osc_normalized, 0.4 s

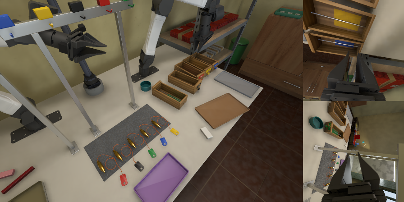R 137 66 1052, 65 69 -32, 13 32 94, 24. L 178 631 874, -2 16 -99, -100 -7 1, 24. Camera 650 -97 1301, -54 41 -74, 62 78 -2

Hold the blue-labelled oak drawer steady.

[0.000, 0.000, 0.000, 0.000, 0.000, 0.000, 0.35, 0.535, -0.234, 0.123, 0.115, 0.027, -0.004, 0.37]
